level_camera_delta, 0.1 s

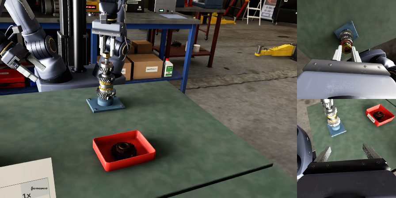R -378 395 980, 76 64 7, 9 0 -100, 105. L -136 324 1082, 0 100 0, -99 0 13, 29. Base. Camera 1362, 4 43 90, 100 -10 0

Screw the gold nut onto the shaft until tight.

R500500500500500500500 L500506501500500500471 B500500500
